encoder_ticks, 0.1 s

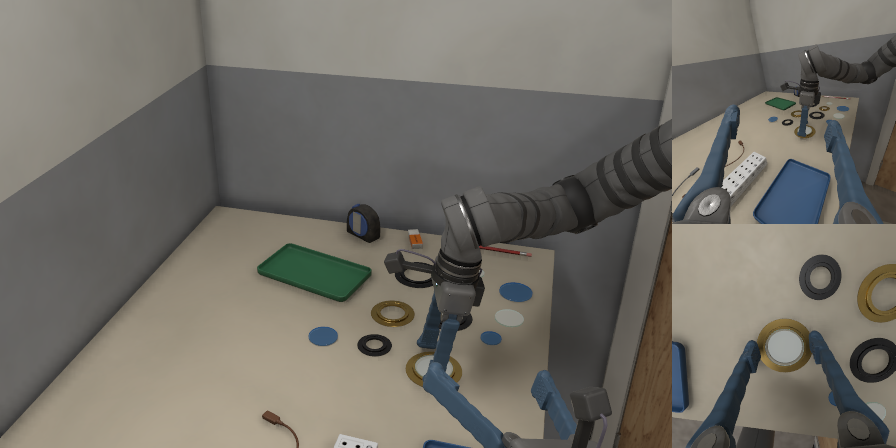R joints 33 31 -45 112 88 -131 -86, 487 -165 27, 17 1 -99, 8 -100 0, 73. L joints 10 62 -30 123 -50 32 -107, 445 118 227, 34 -94 -7, -90 -31 -29, 124. Camera 561 740 773, 7 -87 -49, -100 -7 -1
2427,2402,1539,3324,3045,561,1070,73,2159,2757,1705,3450,1474,2409,835,124

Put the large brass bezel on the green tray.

2419,2401,1543,3318,3032,579,1013,73,2159,2757,1705,3450,1474,2409,835,124
